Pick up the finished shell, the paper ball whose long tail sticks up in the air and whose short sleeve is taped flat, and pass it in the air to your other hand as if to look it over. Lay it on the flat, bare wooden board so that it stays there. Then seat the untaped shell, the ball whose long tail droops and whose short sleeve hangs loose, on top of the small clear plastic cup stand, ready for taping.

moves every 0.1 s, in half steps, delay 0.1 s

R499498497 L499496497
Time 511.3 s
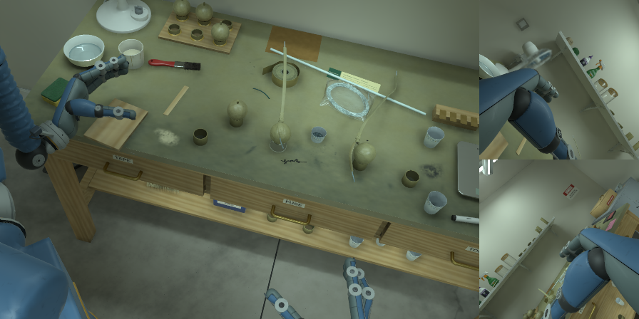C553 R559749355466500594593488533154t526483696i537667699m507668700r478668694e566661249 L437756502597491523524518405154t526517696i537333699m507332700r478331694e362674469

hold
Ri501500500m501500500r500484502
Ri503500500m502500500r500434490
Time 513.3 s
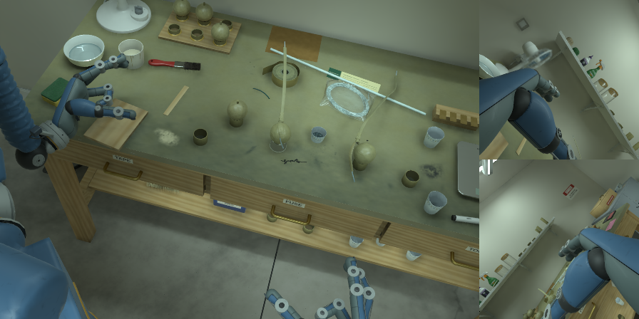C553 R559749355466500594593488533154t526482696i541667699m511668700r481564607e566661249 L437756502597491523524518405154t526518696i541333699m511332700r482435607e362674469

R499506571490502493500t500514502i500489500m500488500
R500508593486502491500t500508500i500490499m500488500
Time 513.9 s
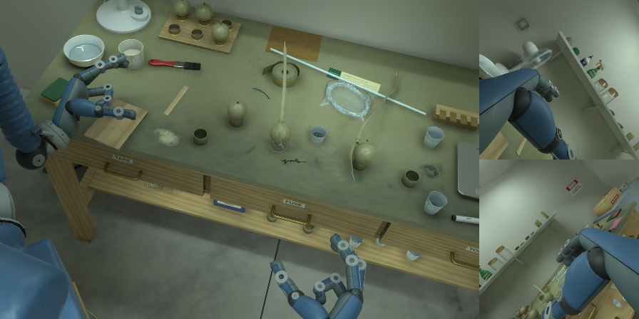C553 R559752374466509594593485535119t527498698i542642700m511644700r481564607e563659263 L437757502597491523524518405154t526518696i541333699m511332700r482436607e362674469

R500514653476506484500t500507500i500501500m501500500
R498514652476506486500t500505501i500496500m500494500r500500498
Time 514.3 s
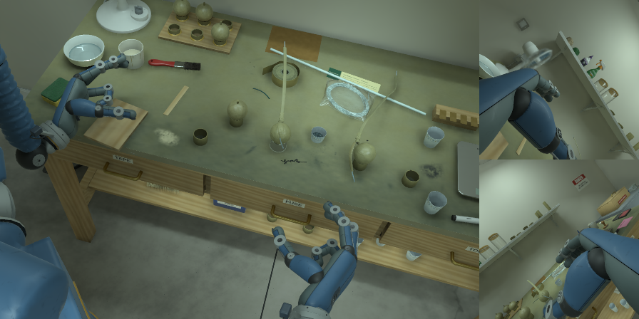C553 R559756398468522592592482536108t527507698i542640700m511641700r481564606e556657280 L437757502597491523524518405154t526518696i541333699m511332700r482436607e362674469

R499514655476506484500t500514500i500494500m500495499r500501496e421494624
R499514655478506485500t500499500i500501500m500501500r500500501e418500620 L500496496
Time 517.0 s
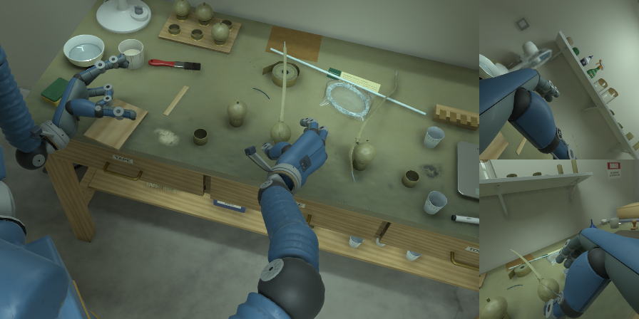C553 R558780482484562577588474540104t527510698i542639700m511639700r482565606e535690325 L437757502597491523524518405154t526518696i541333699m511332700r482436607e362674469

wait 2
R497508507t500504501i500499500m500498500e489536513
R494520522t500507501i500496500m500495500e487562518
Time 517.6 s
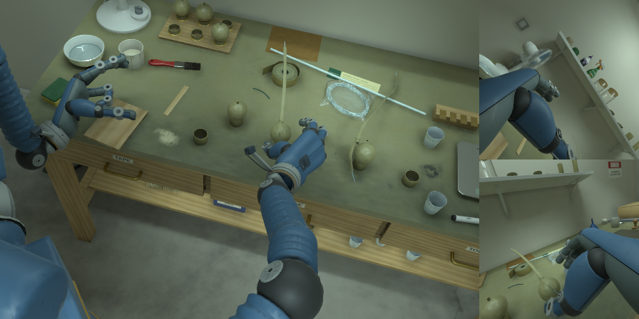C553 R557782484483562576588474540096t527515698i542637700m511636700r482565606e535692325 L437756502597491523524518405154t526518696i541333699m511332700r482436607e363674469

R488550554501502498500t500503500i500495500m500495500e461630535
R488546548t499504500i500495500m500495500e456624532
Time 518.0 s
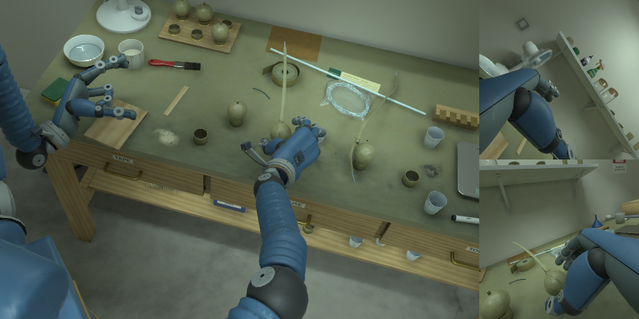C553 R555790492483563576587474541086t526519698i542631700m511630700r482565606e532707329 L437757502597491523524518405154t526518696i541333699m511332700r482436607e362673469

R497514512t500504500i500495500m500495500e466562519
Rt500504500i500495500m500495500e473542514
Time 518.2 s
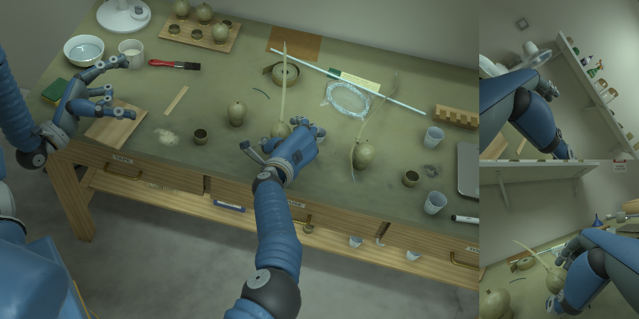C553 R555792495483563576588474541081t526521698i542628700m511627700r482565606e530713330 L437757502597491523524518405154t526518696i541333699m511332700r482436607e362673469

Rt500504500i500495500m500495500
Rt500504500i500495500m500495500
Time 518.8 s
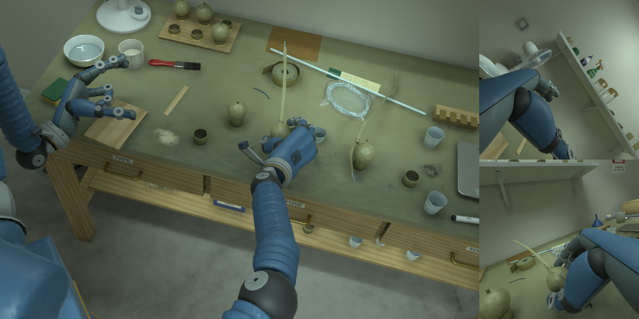C553 R555793495484562577588473540064t527528698i542618700m511618700r482565606e529716330 L437756502597491523524518405154t526518696i541333699m511332700r482436607e362674469

Rt500499500i500494500m500501500
Rt500501500i500499500m500499500
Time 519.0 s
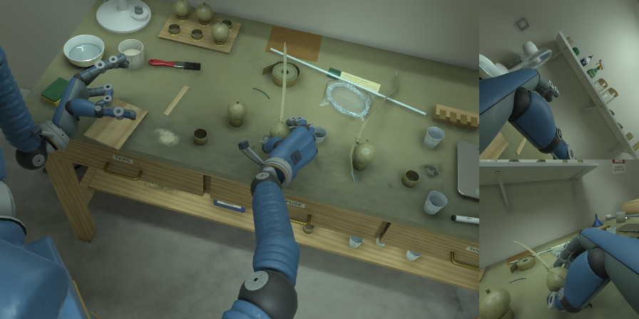C553 R555793495484562577588473540062t527529698i542616700m511617700r482565606e529716330 L437756502597491523524518405154t526518696i541333699m511332700r482436607e362674469

Rt500505499i500498499m500496499r500500498
Rt501511499i500497499m500494499r500500495
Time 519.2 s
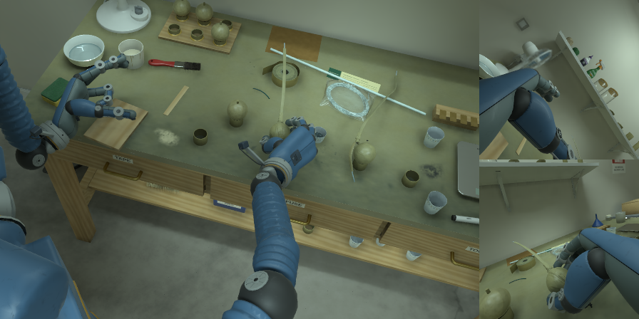C553 R555793495484562577588473540063t527528698i542615700m511617700r482565606e529716330 L437756502597491523524518405154t526518696i541333699m511332700r482436607e362674469

Rt501512499i499495499
Rm500495499r500500495
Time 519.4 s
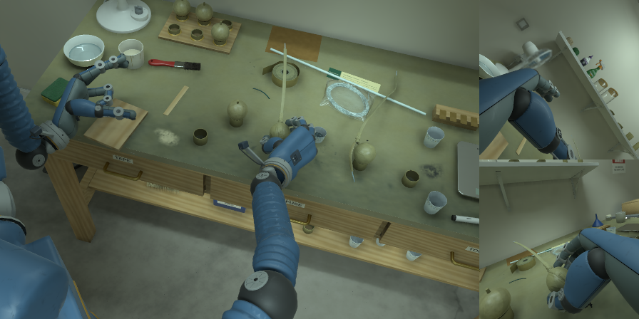C553 R555793495484562577588473540060t527530698i542615700m511616700r482565603e529716330 L437757502597491523524518405154t526518696i541333699m511332700r482436607e362674469

Rt500511498i499494499m500494498r500500495
hold
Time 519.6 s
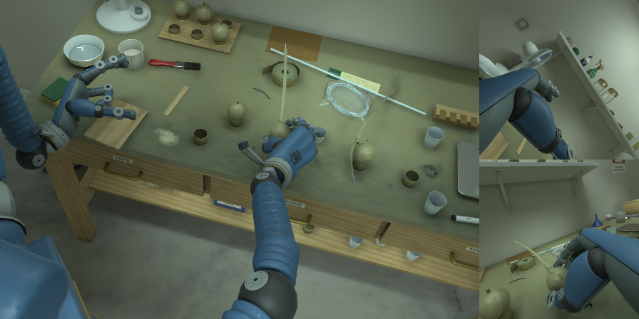C553 R555793495484562577588473540060t527530698i541615700m511616700r482565600e529716330 L437757502597491523524518405154t526518696i541333699m511332700r482436607e362674469

R500492496r500501496 Lt500496501i500508501m500504500
R498476495m500494499r500501496 L505492498505504498500t500488502i500516501m500512500
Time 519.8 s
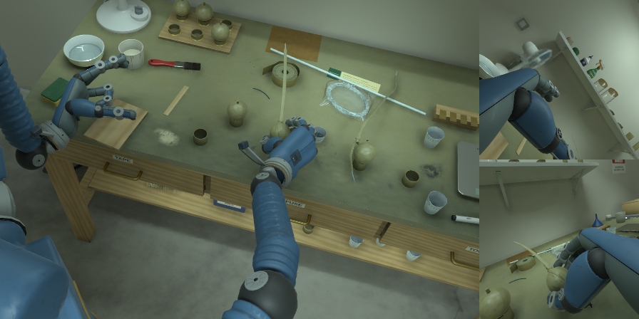C553 R555793495484562577588473540060t527530698i541615700m511616699r482565597e529716330 L437757502597491523524518405154t526518696i541334699m511332700r482436607e362674469

R498452495499500502500 L515488501512508497500t500486502m500512500
R493424492497500505500r500501496 L524484505520514496500t500488501i500511500m500512500
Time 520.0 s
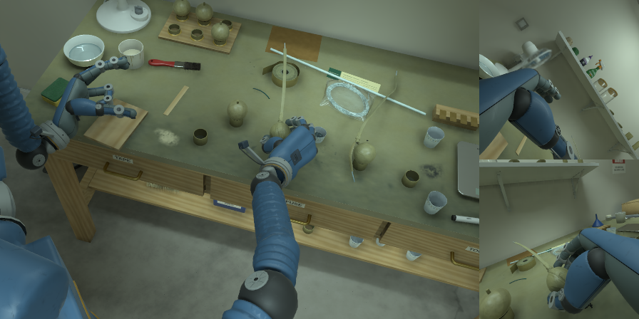C553 R554792496484562577588473540060t526530698i541615700m511616699r482566595e529716330 L438756502597490522524519405142t526511698i541346700m511341700r482436607e362674469

R486404491497498512500 L534482507524518496500t500494500i500512500m500512500
R468396489495496524500r500502497 L541478511529522494500m500512500
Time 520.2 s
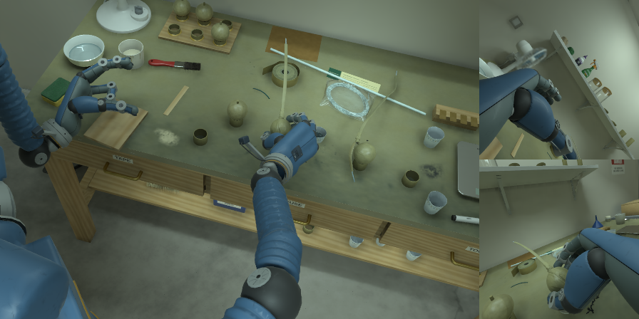C553 R554786495484562577588475539060t526530698i541615700m511615700r482566592e530711330 L440755503598488518520524405128t526503698i541352700m511347700r482436607e362675469

R451396486494492535500 L549474513534524494500i500504500m500511500
R438404481495492544500 L553472514538526494500t500497498i500502500m500505500
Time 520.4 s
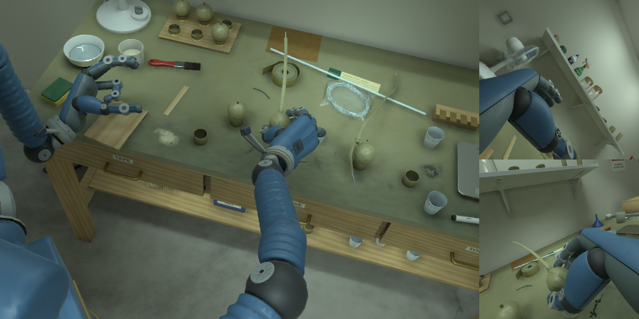C553 R552778495480562576589480540060t526530698i541615700m511616700r482568591e531703329 L443754503598485511515531406117t526501699i541359700m511356700r482436607e361677470

R433418482493490548500 L551472513538526494500t500491499m500503500
R440436482493492543500 L546474511534522494500t500493500i501500500m501500500
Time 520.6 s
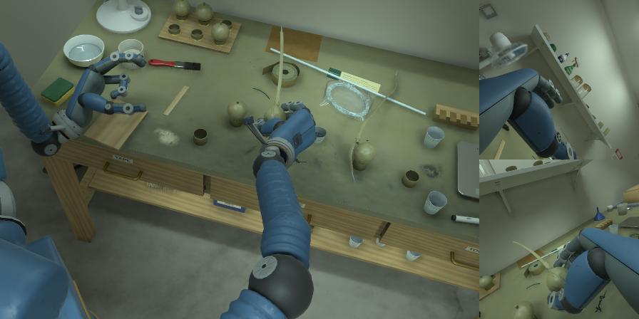C553 R547771494471560575590491542060t526530698i541615700m511616700r482568590e532694328 L448752504598482502509540409114t526499698i541360700m511359700r482436607e360681470

R448450484494492537500 L536478508526518497500t500495501i500504500m500505500r500500498
R458460482494494531500e446438525 L531480506521514497500t500497500i500501500m500501500r500500499
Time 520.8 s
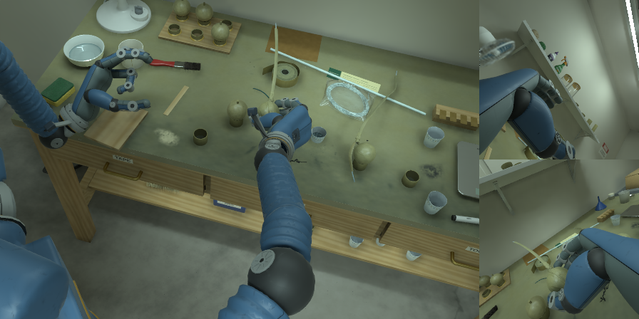C553 R541766493463557573590503544060t526530698i541615700m511616700r482568590e531687328 L451750505598481493503549413108t526494698i542360700m511360700r482435607e359684471

R462466482496494527500e449450524 L527482504519512498500t500493500i500502500m500502500r500500499
R468470484499496521500e473476514 L523482502516510499500t500485500i500505500m500505499r500500496
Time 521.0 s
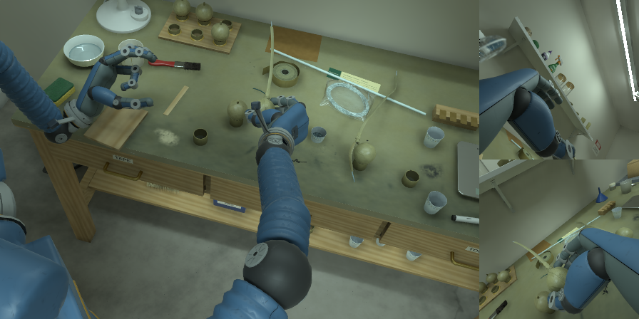C553 R538763493457555572589510545060t526530698i541615700m511616700r482568590e529681328 L454749505597480488500554416104t527491698i541362700m511362700r482435606e358687471

R473476487499498517500e501506503 L519486502513508500500t499500500i500499500m500499500r500500501
R476482486498498514500e528534489 L514488502509506500500t500504500i500497500
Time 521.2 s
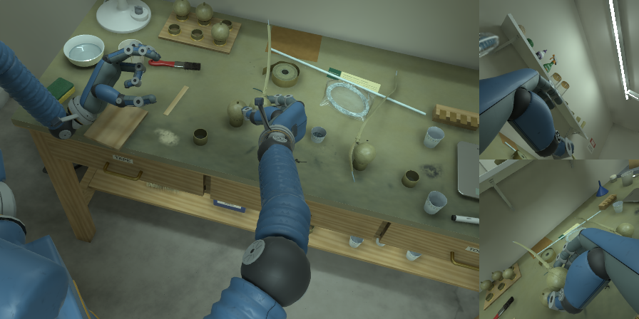C553 R536760492453552571587516546060t526530698i541615700m511616700r482568590e528678328 L456748505597480484498557418092t527483698i542365700m511365699r482435604e357689471

R477488483497496512500e533542487 L513490502509504500500
R476488482497496512500e531542486 L511488501507504499500
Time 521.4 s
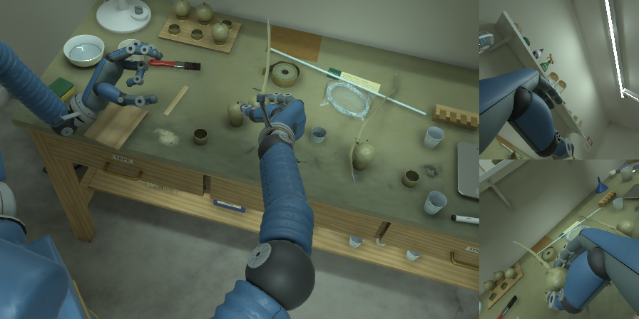C553 R535759493451551571587519546060t526530698i541615700m511616700r482568590e529679327 L457748506596481481497560420101t526488698i542361700m511361699r482436606e357689471

R477484483499496511500 L510488498509504500500
R476482484499496511500 L510488498508506497500
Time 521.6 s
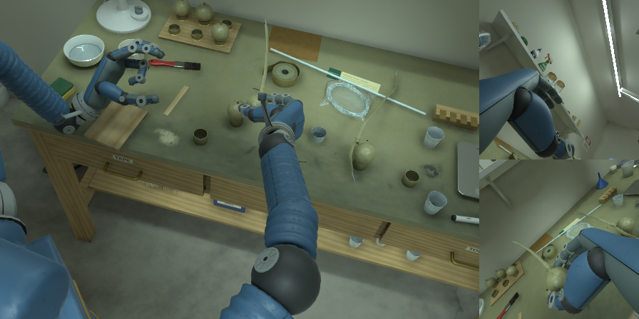C553 R533759492449551569586522546060t526530698i541615700m511616700r482568590e531680325 L458747506596481480496561421103t526489698i542361700m511361700r482435607e357690471

R480482486501498512500t502511499r499501500 L512488499510506498500
R481482489499498511500 L511488501508506497500e479538497
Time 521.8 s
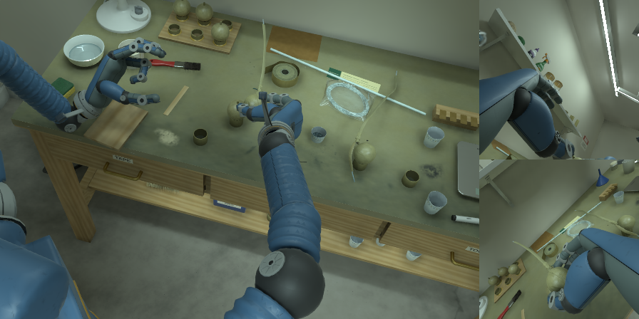C553 R532758491447550569585525547060t526530698i541615700m511616700r482568590e533681324 L459747506596481478495563423103t526490698i542361700m511361700r482435607e356691471

R477480489500498513500 L513488500510506498500e469544494
R472476489499496517500e527560491 L516484499512508499500e461552493
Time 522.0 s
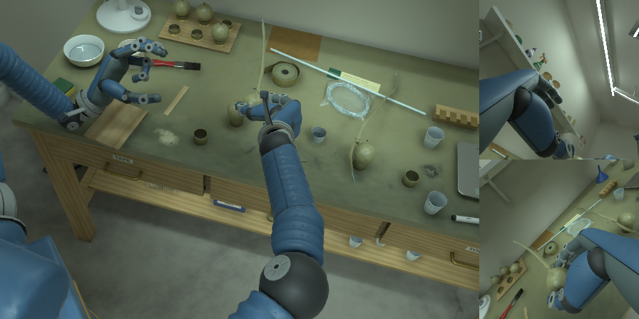C553 R531757491446548569584528547060t527530698i541615700m511615700r481569590e535682323 L460746506595480476494565424103t526490698i542361700m511361700r482435607e355693471

R470472488499496520500e527560491 L518482500514508498500
R468472489499496521500e524566492 L517480501516508499500e474554494
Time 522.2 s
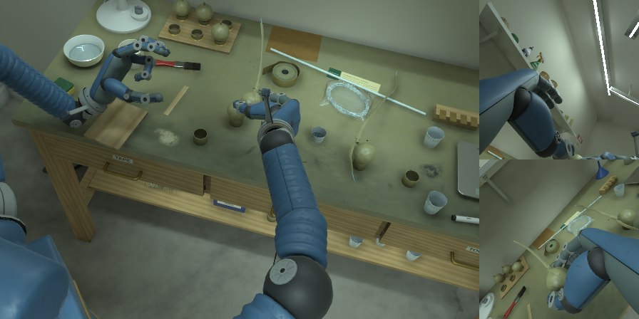C553 R529755491443546568582532547060t527530698i541615700m511615700r481569590e536683322 L462745506594480473493568427103t526490698i542361700m511361700r482435607e354696471

R468472489499496521500 L516482503516510499500
R465466490498496523500 L519478507517510497500
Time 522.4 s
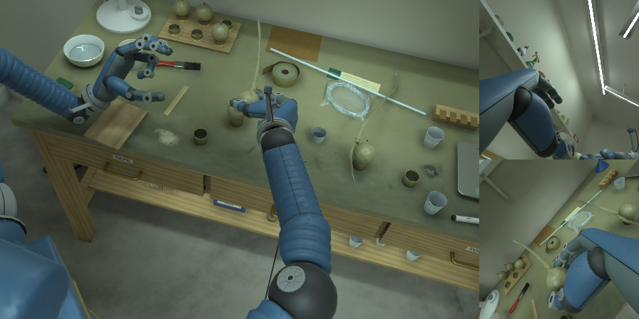C553 R526753490440544567580536547060t527530698i541615700m511615700r481569590e539686321 L463745507593481469491571430103t526490698i542361700m511361700r482435607e351699470

R460462487499494526500 L523478507519512498500
R455458487499494530500 L530476508521514497500
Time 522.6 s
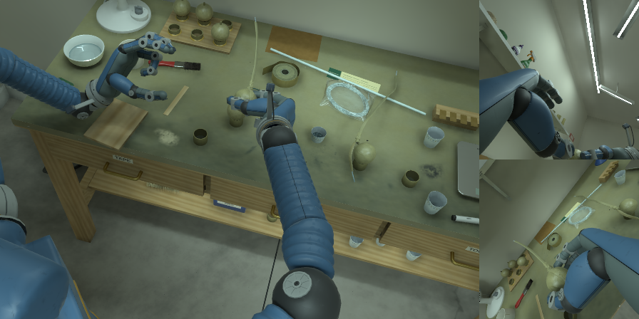C553 R524751490437541566577542548060t527530698i541615700m511615700r481569590e540688319 L465744507592482465489574434103t526490698i542361700m511361700r482435607e351702470

R449454487497494534500 L540474504526518497500
R441450485496492540500 L554470503531522495500
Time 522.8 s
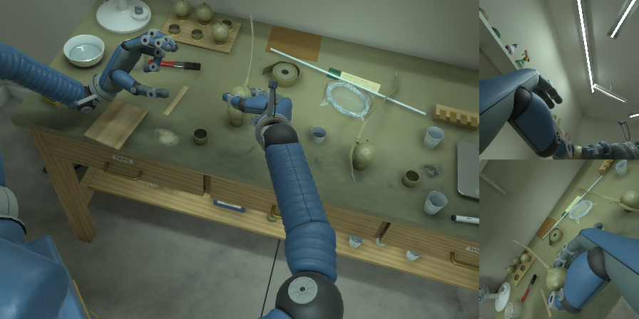C553 R520748489433536565573548548060t527530698i541615700m511615700r481569590e542690318 L467743508590484461487578439103t526490698i542361700m511361700r482435607e354702471

R439448484496492540500 L566468496535524492500
R442450486497492539500 L578468484535526492500e636518525
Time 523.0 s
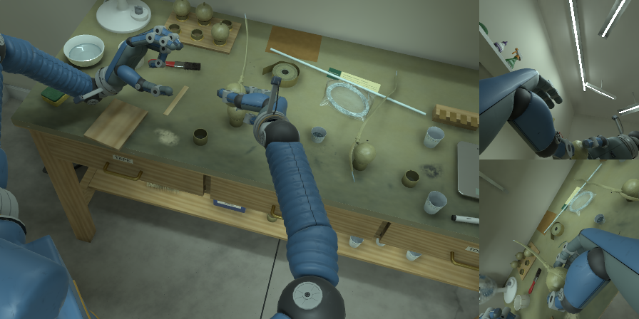C553 R516744488429530564567556548060t527530698i541615700m511615700r481569590e543692318 L470741509588486454485583446103t526490698i542361700m511361700r482435607e363700474

R451456487498494532500 L583472471532524493500e611528518
R459464489499494526500 L582476459527520495500e590528512
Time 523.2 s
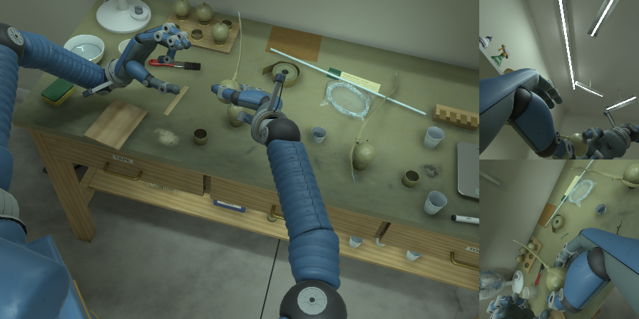C553 R511740487425523562560563549060t527530698i541615700m511615700r481569590e544695317 L476739508584489447483588456103t526490698i542361700m511361700r482435607e373700476

R469474490499496520500 L569482458520514496500e572522508
L555486460512508497500e560512504
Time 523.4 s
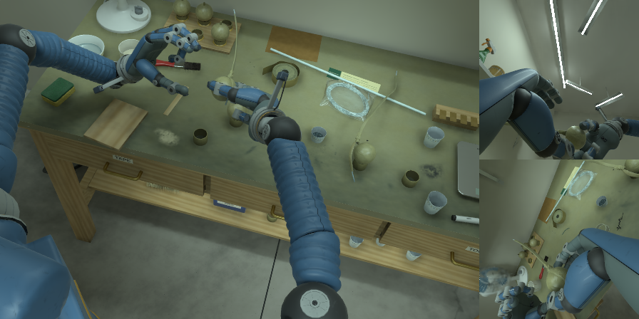C553 R508738487423519561555567549060t527530698i541615700m511615700r481569590e545697317 L482738505580492441482591464103t526490698i542361700m511361700r482435607e379702477

L537490469507504499500e549508504
L521492479e534510503
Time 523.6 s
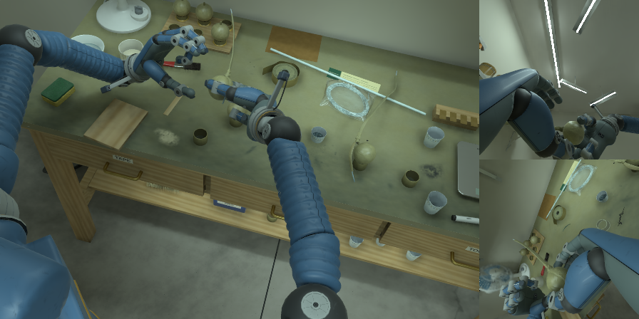C553 R507736486422516561553569549060t527530698i541615700m511615700r481569590e545698316 L487737502579494439482593467103t526490698i542361700m511361700r482435607e383702477

hold
hold
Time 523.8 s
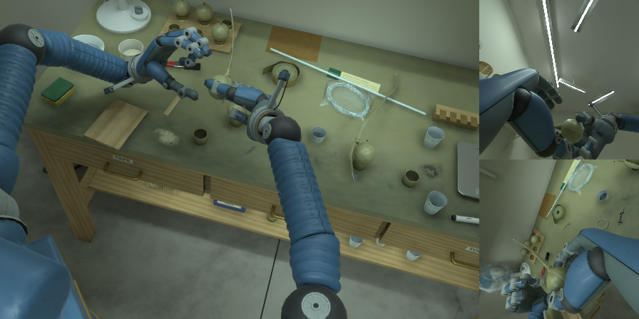C553 R507736486422516561552570549060t527530698i541615700m511615700r481569590e545698317 L489737501579494438482593468103t526490698i542361700m511361700r482435607e384701477

hold
hold
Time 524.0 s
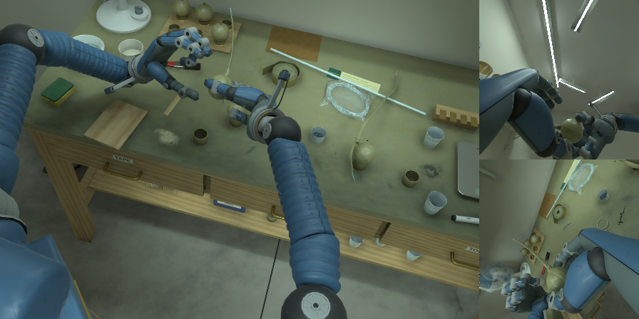C553 R507736487422516561552570549060t527530698i541615700m511615700r481569590e545699317 L489737500579494438482593468103t526490698i542361700m511361700r482435607e384701477

hold
L512494484t500496500i500505500m500505500
Rt500511498 L526494473
